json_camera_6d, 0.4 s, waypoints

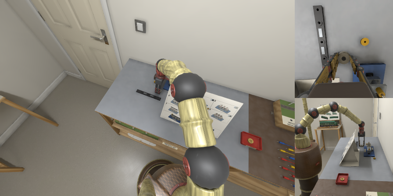R 95 -72 1028, 0 50 87, 40 -80 46, 42. Base. Camera 885, 0 -49 -87
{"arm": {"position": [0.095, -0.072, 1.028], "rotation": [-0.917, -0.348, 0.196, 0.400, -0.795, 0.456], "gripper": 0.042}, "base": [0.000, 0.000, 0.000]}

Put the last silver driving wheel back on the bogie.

{"arm": {"position": [0.106, -0.092, 0.993], "rotation": [-0.917, -0.347, 0.197, 0.400, -0.798, 0.451], "gripper": 0.033}, "base": [0.000, 0.000, 0.000]}
